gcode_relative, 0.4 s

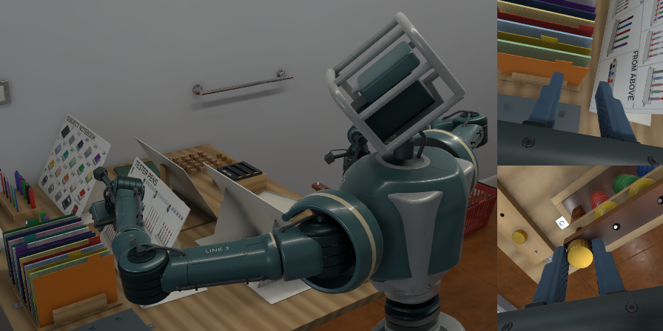R 388 -454 181, 0 0 -100, 81 -59 0, 26. L 651 243 290, 68 -23 -70, -31 -95 1, 35. Base. Camera -472 1038 994, 60 -70 -38, -76 -65 -1

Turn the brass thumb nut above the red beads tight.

T1 G91 G1 X0.0 Y0.0 Z0.0 A0.0 B0.0 C0.9 S40.7
